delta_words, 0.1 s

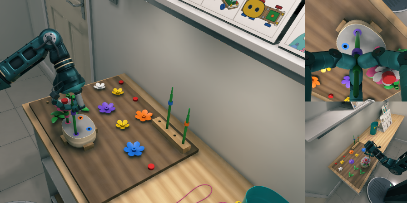R -230 640 773, 2 100 -1, -72 2 69, 5, tips 0 -10 135, 10 6 136, -10 6 136. Base. Camera 1634, 4 61 80, 100 -7 0

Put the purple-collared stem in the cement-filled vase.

R down 1 close 5t500504498i486494489m513495490 B500500500
